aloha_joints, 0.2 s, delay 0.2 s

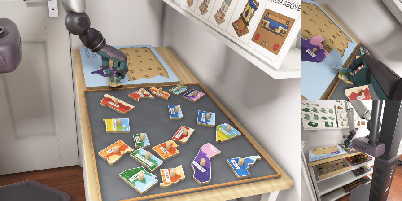R joints -23 45 -20 133 -7 -34 20, 446 26 61, 3 -3 -100, 100 0 3, 4, tips 15 37 124, 24 55 125, 7 57 125, -10 43 56, -22 42 51. Torso joints 721. Base. Camera 165 -879 511, 37 79 -49, 92 -39 6
[-0.395, 0.781, -0.340, 2.319, -0.119, -0.601, 0.346, 0.04, 0.015, 0.037, 0.124, 0.024, 0.055, 0.125, 0.007, 0.057, 0.125, -0.010, 0.043, 0.056, -0.022, 0.042, 0.051, 0.721, 0.000, 0.000, 0.000]

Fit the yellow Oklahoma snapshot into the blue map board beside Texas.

[-0.861, 0.880, -0.538, 2.096, 0.469, -0.240, 0.342, 0.00, 0.016, 0.046, 0.121, 0.023, 0.050, 0.123, 0.006, 0.052, 0.123, -0.010, 0.044, 0.055, -0.022, 0.042, 0.051, 0.720, 0.000, 0.000, 0.000]
